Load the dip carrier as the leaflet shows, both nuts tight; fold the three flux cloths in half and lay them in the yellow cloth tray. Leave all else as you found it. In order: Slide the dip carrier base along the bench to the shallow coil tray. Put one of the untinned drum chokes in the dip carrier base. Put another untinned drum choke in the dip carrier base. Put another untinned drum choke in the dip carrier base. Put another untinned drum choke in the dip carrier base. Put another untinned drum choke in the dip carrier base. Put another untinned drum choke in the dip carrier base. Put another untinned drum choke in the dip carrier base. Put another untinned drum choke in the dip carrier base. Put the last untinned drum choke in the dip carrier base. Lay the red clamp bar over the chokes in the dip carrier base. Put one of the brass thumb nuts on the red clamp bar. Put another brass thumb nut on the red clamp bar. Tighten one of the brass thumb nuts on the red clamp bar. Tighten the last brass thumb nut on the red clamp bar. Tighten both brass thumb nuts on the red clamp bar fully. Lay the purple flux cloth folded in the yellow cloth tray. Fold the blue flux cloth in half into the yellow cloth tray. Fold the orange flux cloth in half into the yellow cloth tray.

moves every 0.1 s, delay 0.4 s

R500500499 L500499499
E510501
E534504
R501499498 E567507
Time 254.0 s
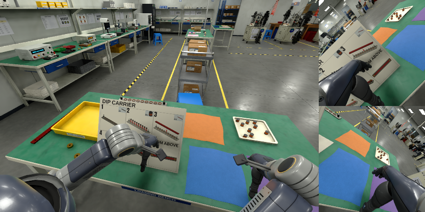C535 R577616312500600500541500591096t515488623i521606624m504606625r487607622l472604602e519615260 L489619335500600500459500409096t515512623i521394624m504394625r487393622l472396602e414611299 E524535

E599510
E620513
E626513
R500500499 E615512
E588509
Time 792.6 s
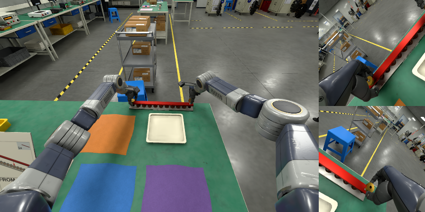C543 R547631408500600500503500600013t515528625i515566625m507545562r490543556l478542551e578567311 L459636409500600500466500406022t515479624i515428625m506457574r490460566l478461559e430587309 E500543

R500501498
R500502498
R499502498
hold
R500502498
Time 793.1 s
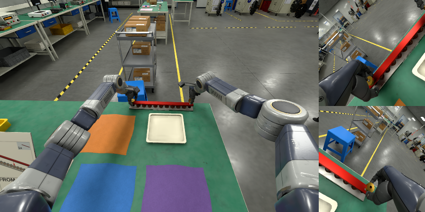C543 R547632409500600500503500600013t514528625i515566625m507545562r490543556l478542551e578567311 L459636409500600500466500406022t515479624i515428625m506457574r490460566l478461559e430587309 E500543

hold
hold
R500501498
R500500498
hold
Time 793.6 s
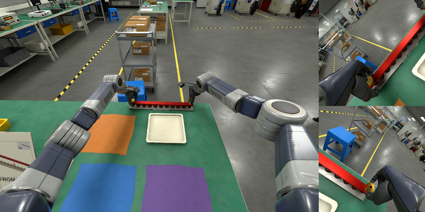C543 R547632409500600500503500600013t514528625i515566625m507545562r490543556l478542551e578567311 L459636409500600500466500406022t515479624i515428625m506457574r490460566l478461559e430587309 E500543

R499500497
hold
hold
R500500498
R500500498
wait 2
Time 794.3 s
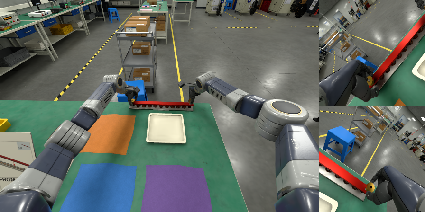C543 R546632408500600500503500600013t514528625i515566625m507545562r490543556l478542551e578567311 L459636409500600500466500406022t515479624i515428625m506457574r490460566l478461559e430587309 E500543

R500499499
hold
hold
hold
R500500498
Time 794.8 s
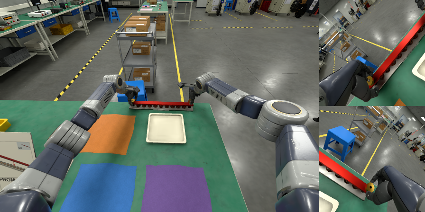C543 R546633408500600500503500600013t514528625i515566625m507545562r490543556l478542551e578567311 L459636409500600500466500406022t515479624i515428625m506457574r490460566l478461559e430587309 E500543

R500501498
hold
R500500499
R500500499
R500501498
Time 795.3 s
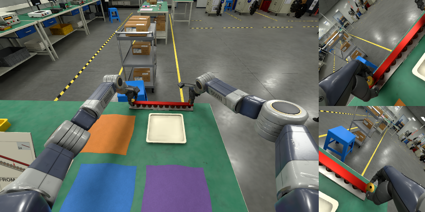C543 R546633408500600500503500600013t514528625i515566625m507545562r490543556l478542551e578568311 L459636409500600500466500406022t515479624i515428625m506457574r490460566l478461559e430587309 E500543

R500500498
hold
R500499499
hold
hold
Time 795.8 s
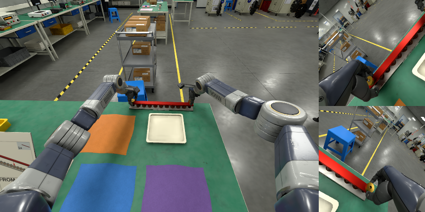C543 R546634408500600500503500600013t514528625i515566625m507545562r490543556l478542551e578568311 L459636409500600500466500406022t515479624i515428625m506457574r490460566l478461559e430587309 E500543

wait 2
Rt501504499i501496499m500500501r500500501l500500501
Rt500496500i500504500m500500502r500499502l500500502
Rt498496500i502505500m500500503l500499502
R500499498t492498500i507503500r500499502l501499502
Rt486503500i512498500m500500502r500500502
Rt484507500i514493500m500499502l501500502
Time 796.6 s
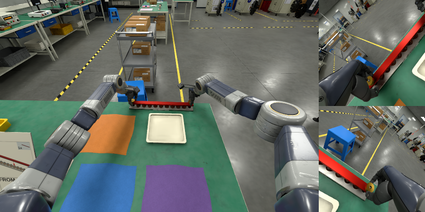C543 R546634408500600500503500600013t515527625i515566625m507545563r490543556l478542551e578568311 L459636409500600500466500406022t515479624i515428625m506457574r490460566l478461559e430587309 E500543

Rt490508500i510492500r500500501
Rt498509499i503491499m500500502r500500501
Rt506511499i496490498l500500501
Rt509511500i494490498r500500501
Rt509505500i495493498
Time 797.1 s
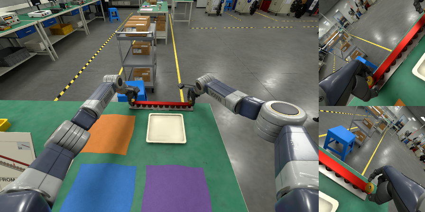C543 R547634408500600500503500600014t501527625i528567626m507545566r490542559l479541554e578568311 L459636409500600500466500406022t515479624i515428625m506457574r490460566l478461559e430587309 E500543

Rt509505500i495493498
Rt510505499i494494497m500500501
Rt510504499i493494497
Rt512505498i493494497r500500501
Rt513506498i493493497l500500501
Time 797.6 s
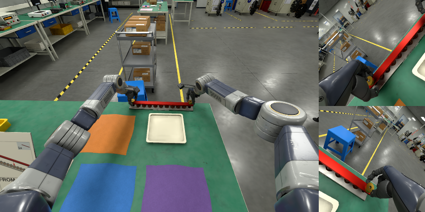C543 R546634408500600500503500600003t500535625i530560625m507545568r490542561l478541556e578568311 L459636409500600500466500406022t515479624i515428625m506457574r490460566l478461559e430587309 E500543

Rt513508498i493492498
Rt512509498i494491498
hold
Rt504500500i497501500
Rt502497499i499504499
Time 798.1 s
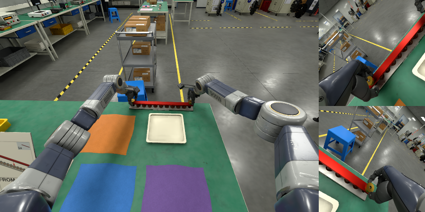C543 R546634408500600500503500600010t506529625i522564626m507545569r490542561l478541556e578568311 L459636409500600500466500406022t515479624i515428625m506457574r490460566l478461559e430587309 E500543

Rt501496499i499504499
Rt496497500i504503500
Rt488501500i511499500
Rt483506500i516494500
Rt485509500i514492500
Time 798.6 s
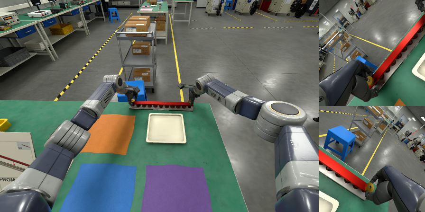C543 R546634408500600500503500600015t515526625i515568626m507545569r490542562l478541557e578568311 L459636409500600500466500406022t515479624i515428625m506457574r490460566l478461559e430587309 E500543

Rt493509500i506492500
Rt502510500i498491499
Rt508511500i494489498
Rt510507500i494492498
hold
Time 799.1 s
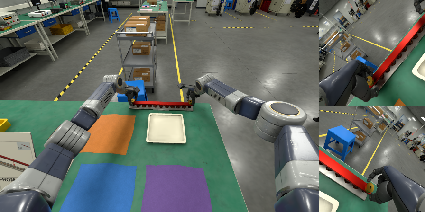C543 R546634408500600500503500600012t499528625i531565626m507545569r490542562l478541557e578568311 L459636409500600500466500406022t515479624i515428625m506457574r490460566l478461559e430587309 E500543

Rt509505499i494493497
Rt510505499i494494497
Rt511505499i493494497
Rt513506498i493494497
Rt513508498i493493497
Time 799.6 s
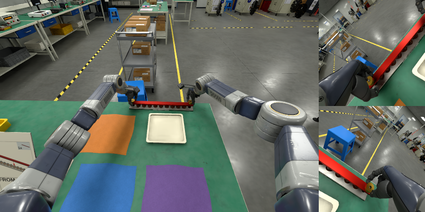C543 R546634408500600500503500600004t500534625i529560626m507545569r490542562l478541557e578568311 L459636409500600500466500406022t515479624i515428625m506457574r490460566l478461559e430587309 E500543

Rt512509497i494491497
Rt510510497i496490497
Rt505500500i496500500
Rt503498500i498503500
Rt502496500i499504500
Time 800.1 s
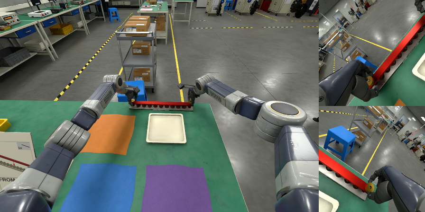C543 R546634408500600500503500600012t509528625i521565626m507545569r490542562l478541557e578568311 L459636409500600500466500406022t515479624i515428625m506457574r490460566l478461559e430587309 E500543

Rt498497500i501503500
Rt491499500i508501500
Rt484504500i514496500
Rt483508500i515492500
Rt490509499i510492499
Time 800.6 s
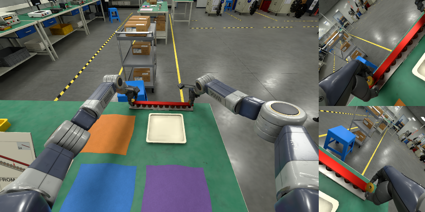C543 R546634408500600500503500600017t516525625i515569626m507545569r490542562l478541557e578568311 L459636409500600500466500406022t515479624i515428625m506457574r490460566l478461559e430587309 E500543

Rt499510500i501491499
Rt507511500i496490498
Rt509510500i494490498
Rt509506500i495493498
Rt509505500i494493498
